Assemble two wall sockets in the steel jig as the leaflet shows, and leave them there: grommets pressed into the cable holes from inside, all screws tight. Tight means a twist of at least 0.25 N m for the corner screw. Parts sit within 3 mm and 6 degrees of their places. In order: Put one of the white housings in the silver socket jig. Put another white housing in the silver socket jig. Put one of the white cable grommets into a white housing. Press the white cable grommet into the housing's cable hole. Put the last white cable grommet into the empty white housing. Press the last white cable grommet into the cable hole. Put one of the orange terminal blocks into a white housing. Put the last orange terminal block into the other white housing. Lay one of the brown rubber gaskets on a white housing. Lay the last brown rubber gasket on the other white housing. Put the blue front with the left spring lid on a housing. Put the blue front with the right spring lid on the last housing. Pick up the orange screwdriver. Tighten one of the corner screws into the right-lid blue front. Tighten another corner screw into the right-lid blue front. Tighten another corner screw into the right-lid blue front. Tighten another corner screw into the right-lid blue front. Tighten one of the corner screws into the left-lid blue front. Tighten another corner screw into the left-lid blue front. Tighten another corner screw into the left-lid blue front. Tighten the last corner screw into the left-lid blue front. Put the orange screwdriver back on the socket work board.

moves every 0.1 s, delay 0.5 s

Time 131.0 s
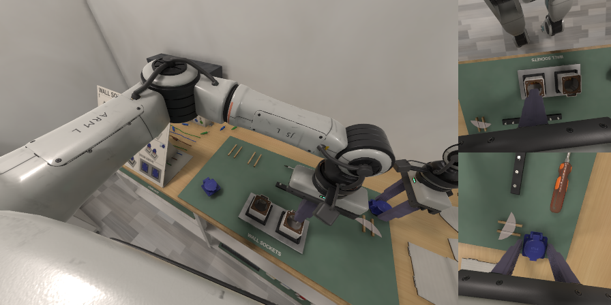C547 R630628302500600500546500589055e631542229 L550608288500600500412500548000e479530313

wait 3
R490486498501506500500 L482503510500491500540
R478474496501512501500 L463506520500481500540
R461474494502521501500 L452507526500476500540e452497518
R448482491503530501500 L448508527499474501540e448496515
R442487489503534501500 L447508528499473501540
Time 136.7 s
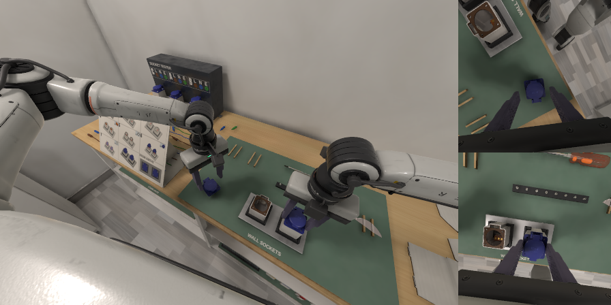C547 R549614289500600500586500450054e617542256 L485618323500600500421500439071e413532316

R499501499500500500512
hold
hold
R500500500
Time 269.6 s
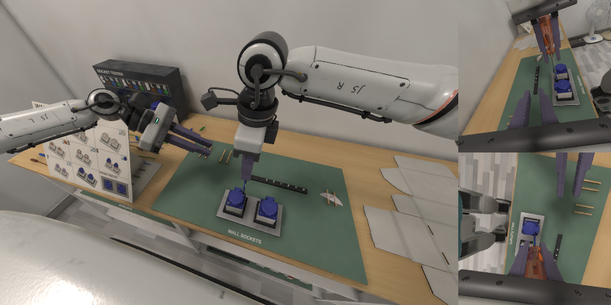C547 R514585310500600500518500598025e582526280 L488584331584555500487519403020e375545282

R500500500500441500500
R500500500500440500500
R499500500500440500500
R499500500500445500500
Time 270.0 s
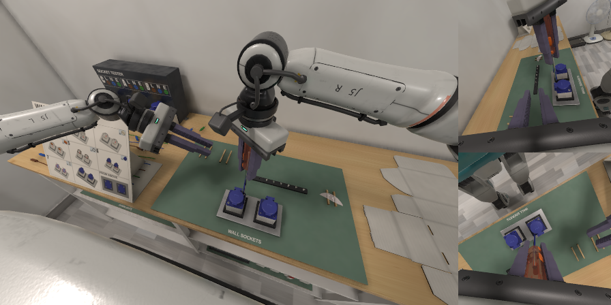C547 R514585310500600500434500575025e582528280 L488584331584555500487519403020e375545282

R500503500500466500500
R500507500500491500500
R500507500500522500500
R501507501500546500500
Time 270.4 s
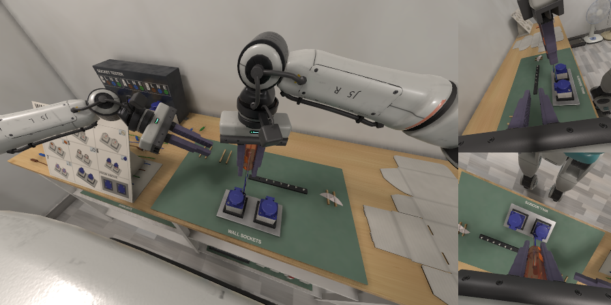C547 R514586310500600500400500495025e582529280 L488584331584555500487519403020e375545282

R501508501499557500500
R502508501499560501500
R502508501499560501500
R502508501499560500500
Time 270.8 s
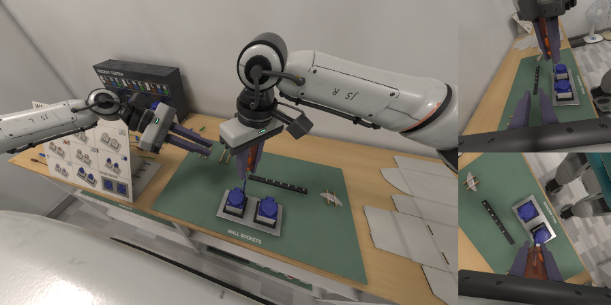C547 R514586310500600500415500447025e582530280 L488584331584555500487519403020e375545282

R501508500499561500500
R501508500499561500500
R501508500499560500500e502497499
R501508500499560500500
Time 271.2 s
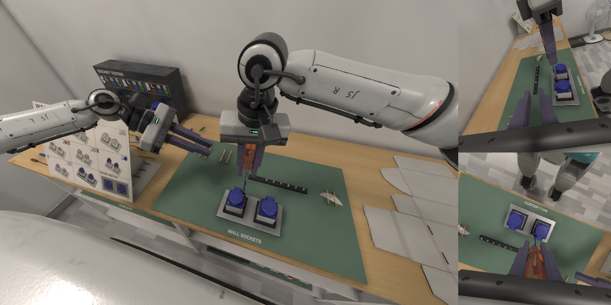C547 R514586310500600500402500519025e582530280 L488584331584555500487519403020e375545282

R501508500499560500500
R501508500499560500500
R500508500499560500500
R500508500499560500500
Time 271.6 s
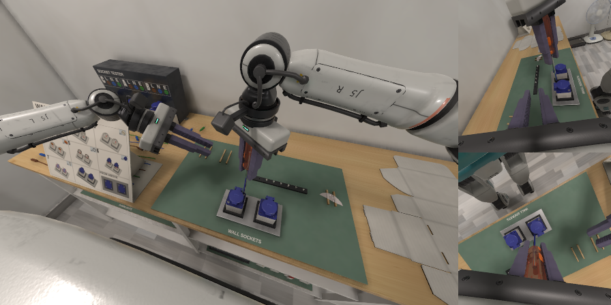C547 R514586310499600500452500588025e583528280 L488584331584555500487519403020e375545282

R500508500499560500500
R500508500499560500500
R500508500499560500500
R500508500499560500500
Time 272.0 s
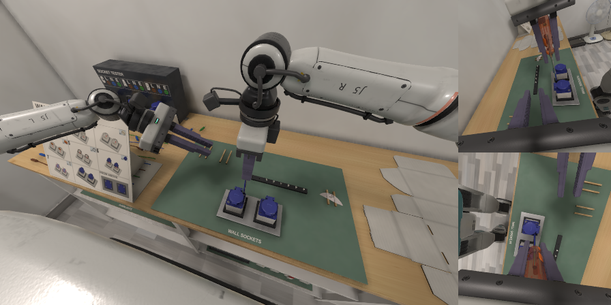C547 R514586310499600500537501593025e583526280 L488584331584555500487519403020e375545282

R500508500499560500500
R500508500499560500500
R500508501499560500500
R500507501499557500500
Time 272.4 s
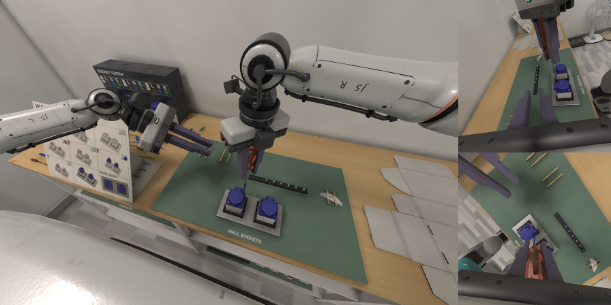C547 R514586310499600500595501532025e583524279 L488584331584555500487519403020e375545282

R499504500500536500500
R499500499501510499500
R499499500501479499500
R500500500500457500500
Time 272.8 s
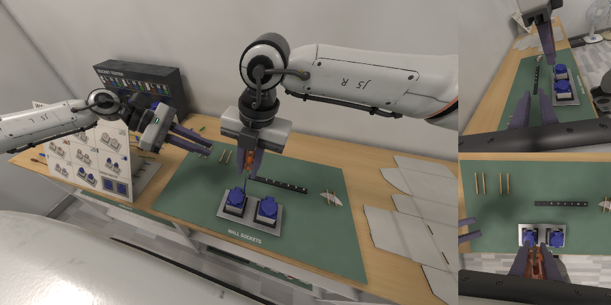C547 R514586310499600500585501448025e583521279 L488584331584555500487519403020e375545282

R500505500500464500500
R500508500500481500500
R500509500500493500500
hold
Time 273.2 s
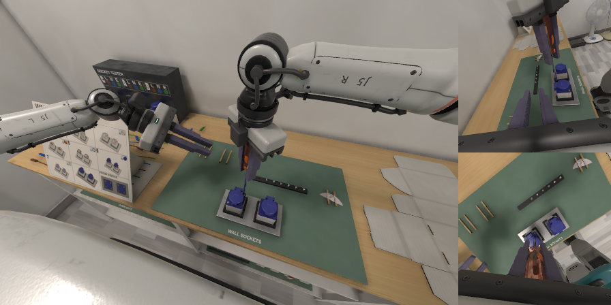C547 R514586310500600500549500413025e582519278 L488584331584555500487519403020e375545282

hold
hold
R500509500500508501500
R501509501500515501500
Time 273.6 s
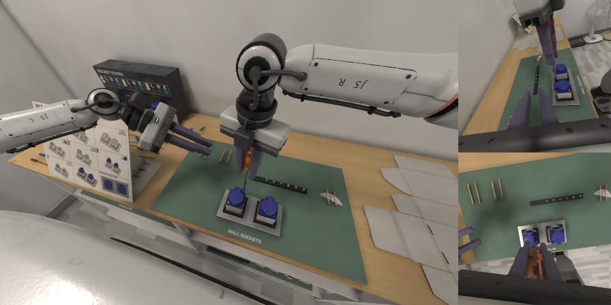C547 R514586310500600500583500445025e582521279 L488584331584555500487519403020e375545282

R501509501500515501500
R500509501500512500500
R500509501500510500500
R500509501500509500500
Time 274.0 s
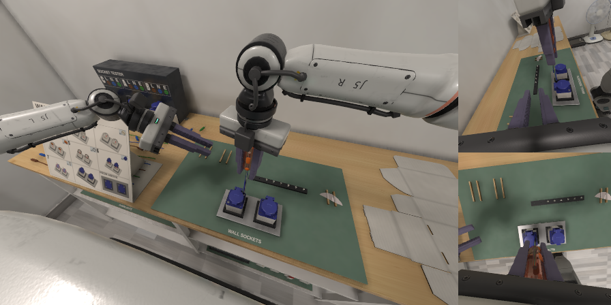C547 R514586310500600500584500445025e582521279 L488584331584555500487519403020e375545282

R500509501500510500500
R500509500500510500500
R500509501500510501500
R500509501500510501500
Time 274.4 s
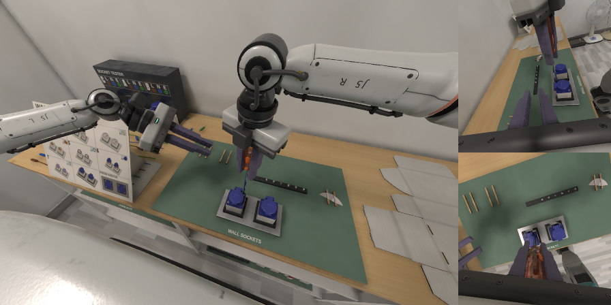C547 R514586310500600500572500430025e582521279 L488584331584555500487519403020e375545282

R500509501500513501500
R500509501500517500500
R500509501500520500500
R500509500500521500500
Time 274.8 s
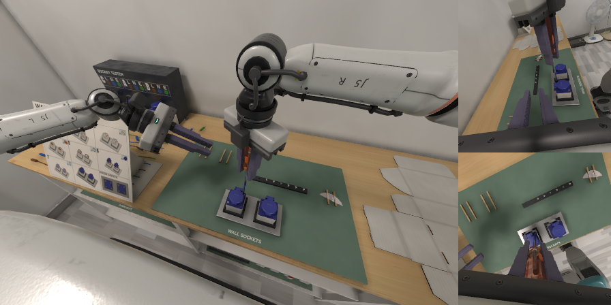C547 R514586310500600500562500422025e582520279 L488584331584555500487519403020e375545282

R500508501500515501500
hold
hold
R500509500
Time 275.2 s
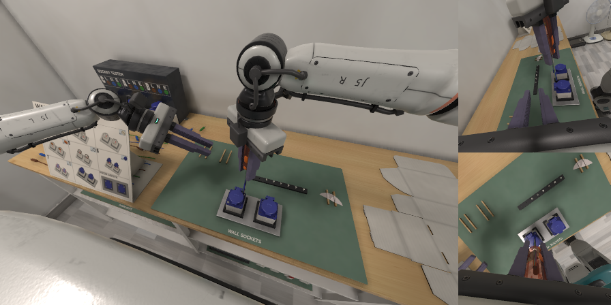C547 R514586310500600500546500411025e582520279 L488584331584555500487519403020e375545282

hold
R500508500
R500504500500501500500
R500500500500498500500
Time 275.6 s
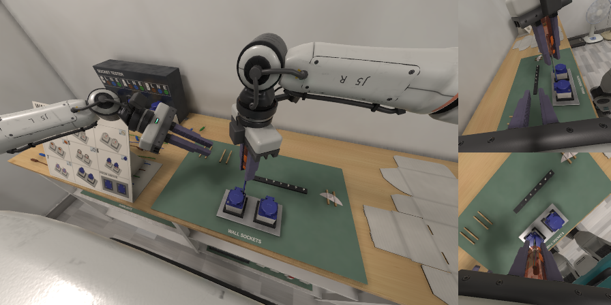C547 R514586310500600500532500405025e582519279 L488584331584555500487519403020e375545282

R500499500500481500500
R500499500500463500500
R500499500500454500500
R500500500500452500500
R500500500501453500500
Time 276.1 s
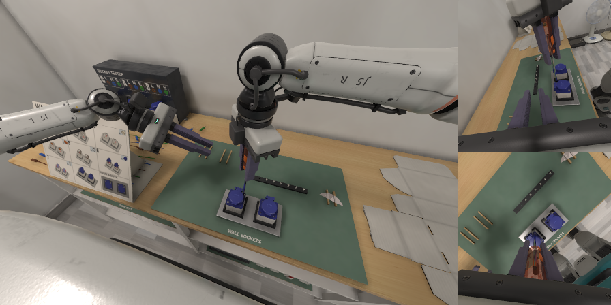C547 R514586310500600500531500405025e582519279 L488584331584555500487519403020e375545282

R500500499500453500500
R500500500500452500500
R500500501500452500500
R501500500500453500500
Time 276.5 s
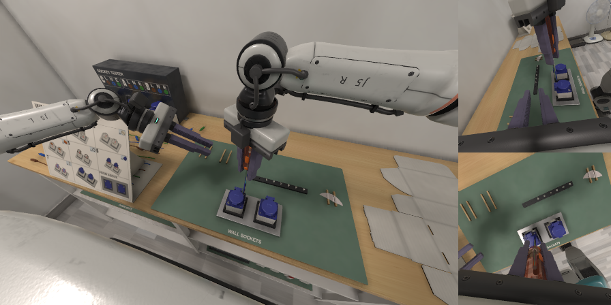C547 R514585310500600500571500429025e582520279 L488584331584555500487519403020e375545282

R501501499500456500500
R500504500500472500500
R500506500500494500500
R500507500500521500500
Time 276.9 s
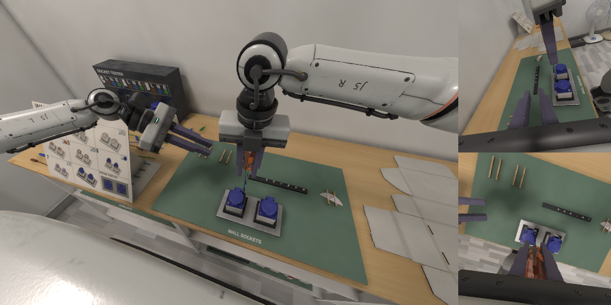C547 R514586310500600500600500494025e582523279 L488584331584555500487519403020e375545282

R500507500500543501500
R501507501499553501500
R501507501498556501500
R501507501499556500500
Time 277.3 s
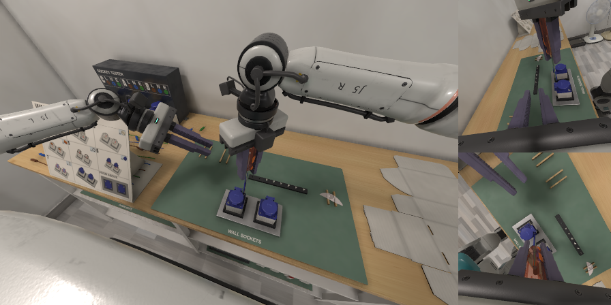C547 R514586310500600500586500551025e582525279 L488584331584555500487519403020e375545282

R500507500499556500500
R500507501499556500500e499493499
R500506501499552499500
R499504500500533499500
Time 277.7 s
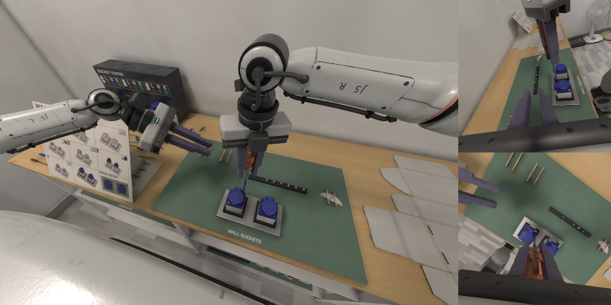C547 R514586310499600500600501502025e583524279 L488584331584555500487519403020e375545282

R498500500501509499500
R499499499501478499500
R499500499500457500500
R500505500500464500500
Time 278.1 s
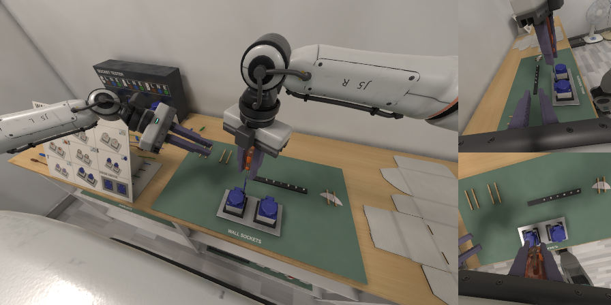C547 R514586310499600500570501428025e583521279 L488584331584555500487519403020e375545282

R500508500500481501500
R500509500500493501500
hold
hold
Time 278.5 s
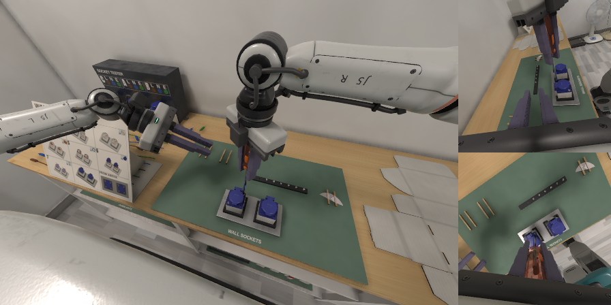C547 R514585310500600500560500420025e582519278 L488584331584555500487519403020e375545282

R500509500499508500500
R500509501499515501500
R500509500499515501500
R500509500500512501500
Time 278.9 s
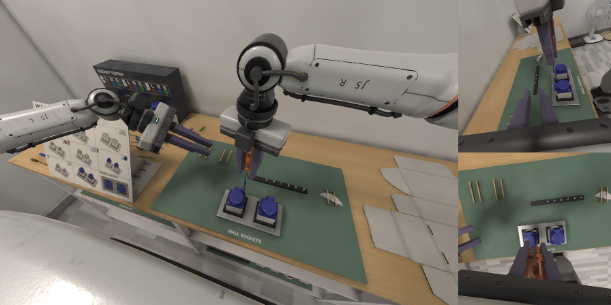C547 R514586310500600501584500446025e582521279 L488584331584555500487519403020e375545282

R500509500500510500500
R500509500499509500500
R500509501499509501500
R500509500500510501500
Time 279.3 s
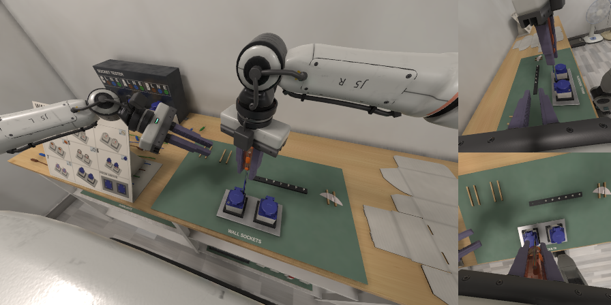C547 R514586310500600500578500438025e582521279 L488584331584555500487519403020e375545282

R500509500500511501500
R500509501499511500500
R500509501499513500500
R500509500500517500500
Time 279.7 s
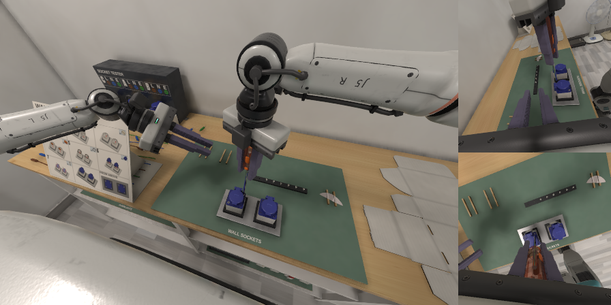C547 R514586310500600500569500427025e582520279 L488584331584555500487519403020e375545282

R500509500500520501500
R500509501500521501500
R500509501500515500500
R500509501500506500500
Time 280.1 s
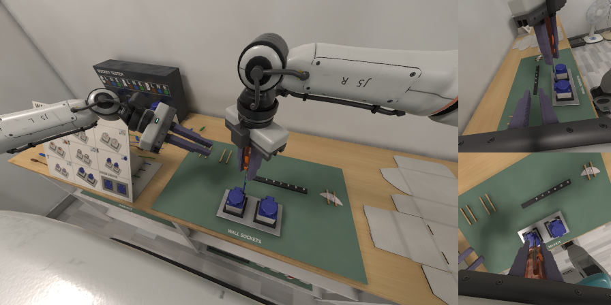C547 R514586310500600500559500419025e582520279 L488584331584555500487519403020e375545282

hold
hold
R500494501
R501481501500498500500
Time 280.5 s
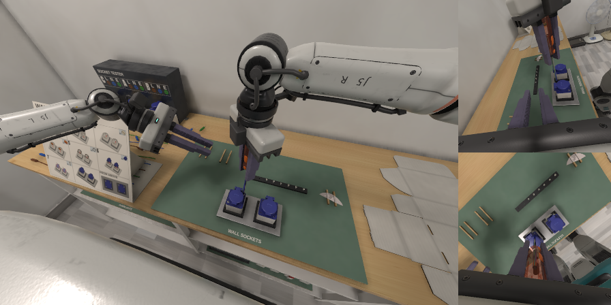C547 R514586310500600500535500407025e582519279 L488584331584555500487519403020e375545282

R504475504500484500500
R507481506500468500500
R510491509500456500500
R511498511500449500500
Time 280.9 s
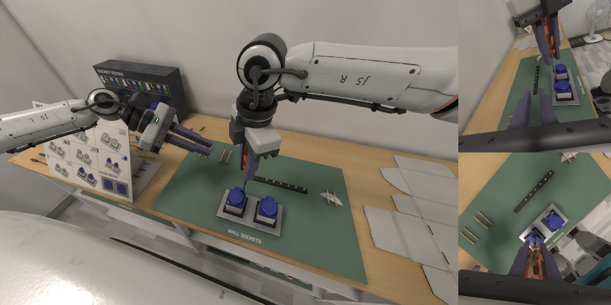C547 R513586310500600500531500405025e582519279 L488584331584555500487519403020e375545282

R511500510500447500500
R512500510501447500500
R512501511501446501500
R512501511500446500500
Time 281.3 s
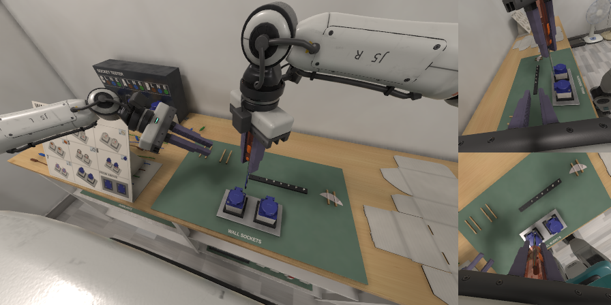C547 R515578311500600500554500416025e582516278 L488584331584555500487519403020e375545282

R511501511500447500500
R510500510501446500500
R512500511501446500500
R512500510500446500500
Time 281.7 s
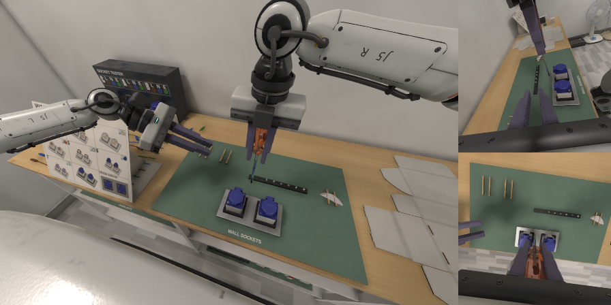C547 R520577316500600500598500478025e584519278 L488584331584555500487519403020e375545282

R512501511500447500500
R511501511501447500500
R511500510501446500500
R512500510500446499500
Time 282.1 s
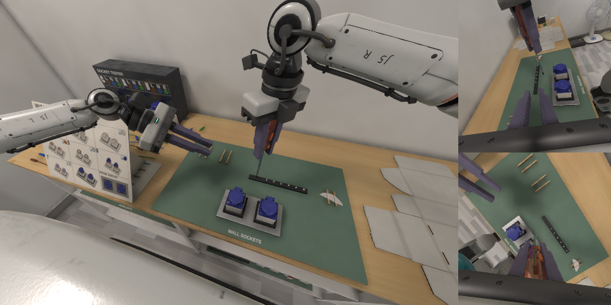C547 R525577321499600500583501556025e586522278 L488584331584555500487519403020e375545282

R512500511500446499500
R511501511500446500500
R511501511500446500500
R511502510500449500500
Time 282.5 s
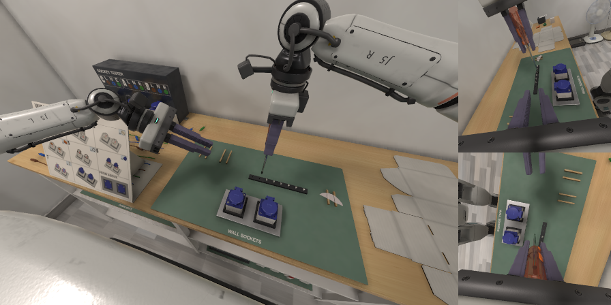C547 R530578325499600500517500599025e587525277 L488584331584555500487519403020e375545282

R508507507501462500500
R505512504501477500500
R502509502500489500500
hold
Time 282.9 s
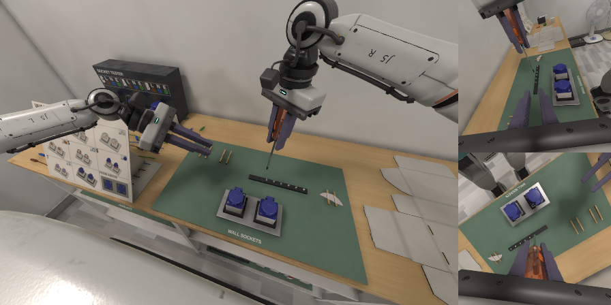C547 R536578330500600500440500580025e587526278 L488584331584555500487519403020e375545282

R500500500
hold
R500502500
R500514499
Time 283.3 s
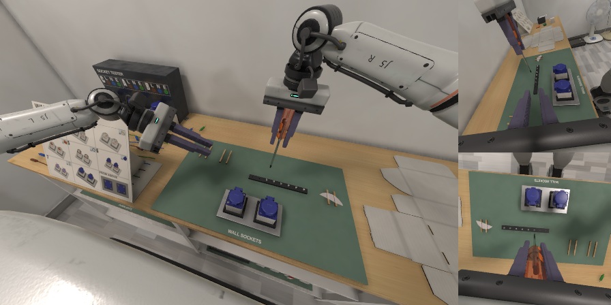C547 R539581333500600500406500534025e588528278 L488584331584555500487519403020e375545282

R500526499
R500530499500499500500
R500528499
R499519500
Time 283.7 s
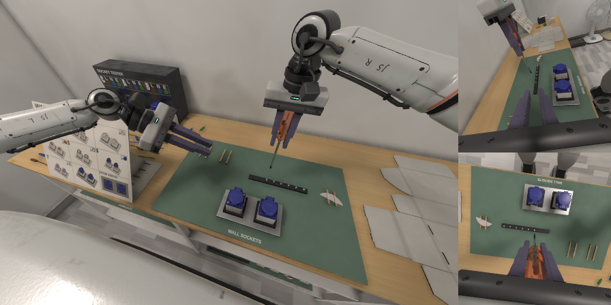C547 R539582333500600500405500532025e588528278 L488584331584555500487519403020e375545282

R499510500
R500505500
R501504500
hold
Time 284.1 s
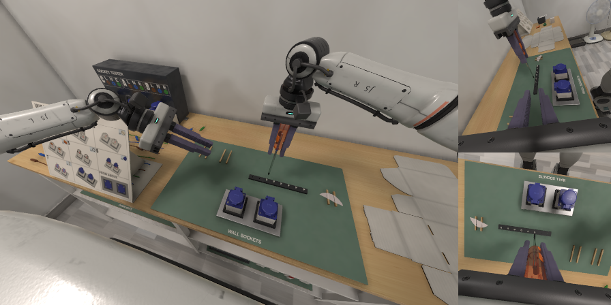C547 R539593333500600500405500531025e589533277 L488584331584555500487519403020e375545282

hold
hold
hold
hold
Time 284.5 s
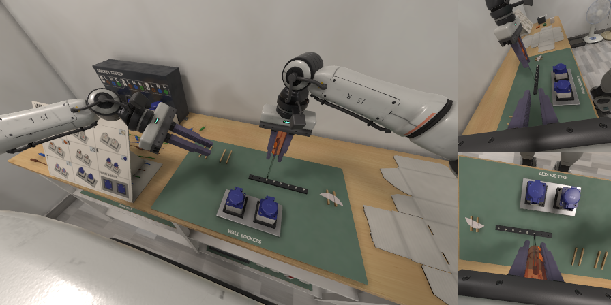C547 R539597333500600500405500531025e589536277 L488584331584555500487519403020e375545282

R500499500
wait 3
R500501500
R499502500
R499503500
R500503500
R500503500
R500503500
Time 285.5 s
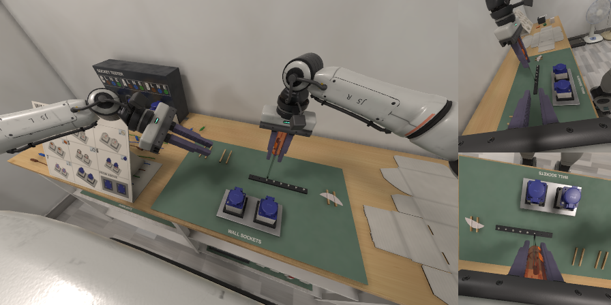C547 R539597333500600500405500531025e589536277 L488584331584555500487519403020e375545282

hold
hold
R500499500
R500497500
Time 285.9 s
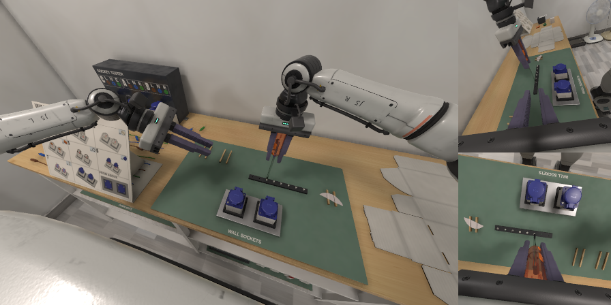C547 R539599333500600500405500531025e589537277 L488584331584555500487519403020e375545282

R500495500
R500494500
R500493500
R500491500
R500482500
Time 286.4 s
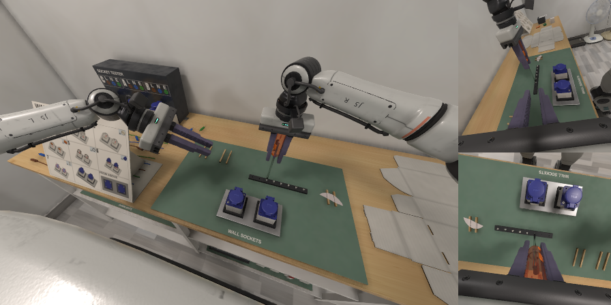C547 R539599333500600500405500531025e589537277 L488584331584555500487519403020e375545282

R500472500
R500467500
R500470499
R500482500
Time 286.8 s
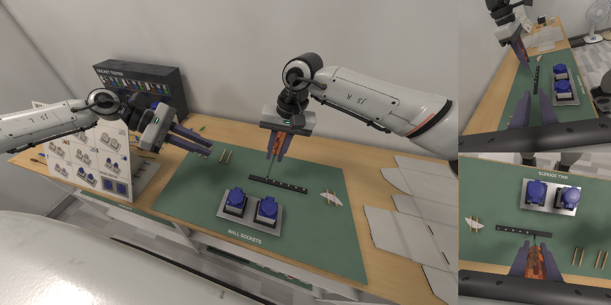C547 R539597333500600500405500531025e589536277 L488584331584555500487519403020e375545282

hold
R500500500
hold
hold
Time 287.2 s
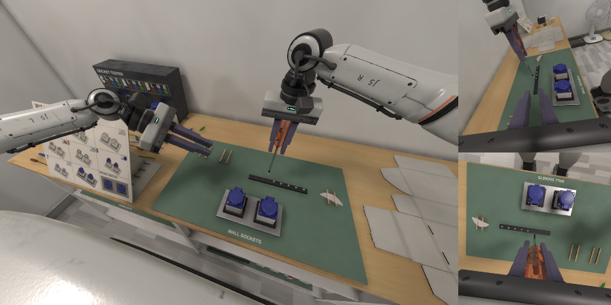C547 R539586333500600500405500531025e589530278 L488584331584555500487519403020e375545282

hold
hold
R500501500
hold
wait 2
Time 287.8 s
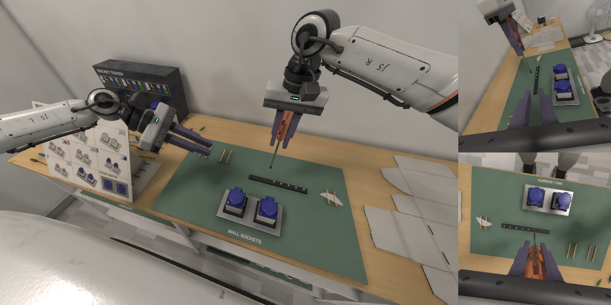C547 R539582333500600500405500531025e588528278 L488584331584555500487519403020e375545282

R493489491500492500500
R484481481500483500500
R473482469500472500500e499483498
R464489459500464500500e498483498
R461492455500460500500
R462493455499460500500
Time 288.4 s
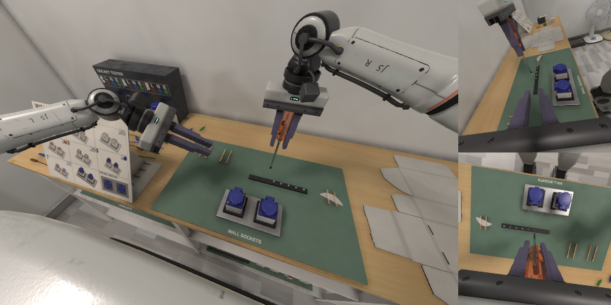C547 R539582333500600500405500531025e588528278 L488584331584555500487519403020e375545282

R465494459499463500500
R469497465499468500500
R481506478499480500500
R492514491499492501500
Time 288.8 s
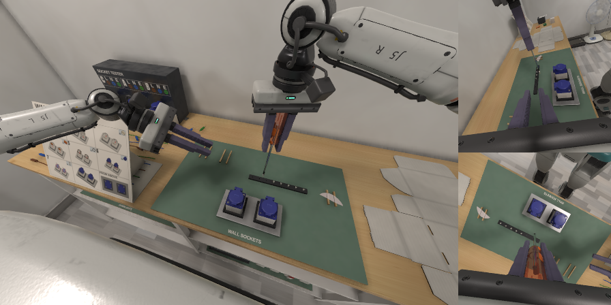C547 R528575320500600501400501492025e588522277 L488584331584555500487519403020e375545282

R498511498499498501500
hold
hold
hold
